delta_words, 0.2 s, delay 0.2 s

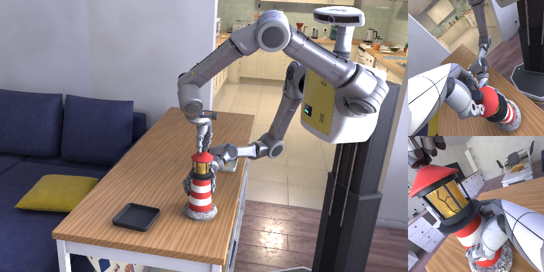R 19 730 1330, 1 47 -88, -100 0 -1, 71, tips 11 5 134, 25 91 135, 7 95 135, -11 95 131. L 20 549 1326, 0 100 0, -32 0 -95, 40, tips 14 -22 134, 25 -79 135, 6 -79 135, -11 -80 131. Base. Camera 829, 2 36 93, 100 -4 0

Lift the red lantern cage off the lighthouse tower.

R right 0 tipaway 0 close 15t501539494i498478498m499489499r501494500 L away 2 tipaway 0t500500500i500500501r500500500 B500500500
